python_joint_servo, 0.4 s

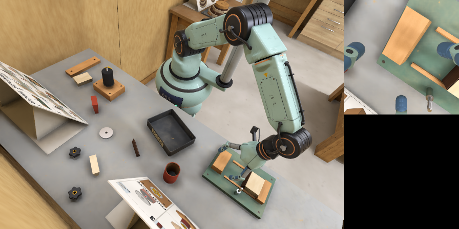R joints -56 40 81 -15 72 -21, 309 407 960, -4 -30 -95, 10 95 -31, 101, tips 0 -59 147, 51 28 146, -51 29 147. Torso joints 280. Base. Camera 757 289 1609, -59 -22 -77, -51 85 16
arm.servo_j([-0.970, 0.698, 1.409, -0.259, 1.255, -0.365])
arm.gripper.move(0.101)
arm.move_thumb(0.000, -0.059, 0.147)
arm.move_index(0.051, 0.028, 0.146)
arm.move_middle(-0.051, 0.029, 0.147)
torso.move(0.280)
base.move(0.000, 0.000, 0.000)

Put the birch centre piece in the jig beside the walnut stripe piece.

arm.servo_j([-0.727, 0.501, 1.668, -0.206, 1.068, -0.611])
arm.move_index(0.051, 0.029, 0.146)
